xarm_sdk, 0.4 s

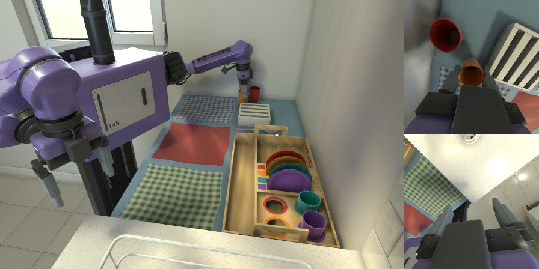R 348 -259 1067, 0 0 -100, 0 -100 0, 94. L 149 634 894, 7 6 -100, 64 -77 0, 53. Base. Camera 764 -383 1405, -56 63 -54, 76 65 -2
right.set_servo_cartesian([348.4, -259.3, 1066.6, 180.0, 0.0, 0.1])
right.set_gripper_position(850)
left.set_servo_cartesian([148.7, 634.0, 894.1, -180.0, -5.2, 40.1])
left.set_gripper_position(478)
base.move(0.0, 0.0, 0.0)

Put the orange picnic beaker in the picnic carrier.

right.set_servo_cartesian([348.4, -259.6, 1066.6, 180.0, 0.0, 0.1])
left.set_servo_cartesian([158.8, 617.6, 964.0, -180.0, -5.3, 40.0])
left.set_gripper_position(442)
